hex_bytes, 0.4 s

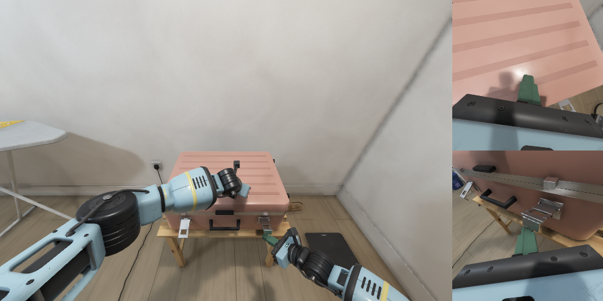R 167 667 306, -58 49 65, 75 0 66, 0. L 63 543 453, 27 82 51, 88 0 -48, 0. Base. Head 0 35. Camera 779, 0 58 82, 100 0 0

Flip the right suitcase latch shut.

94B84177C73563C878FFF800800800800800800FFF800800800800800
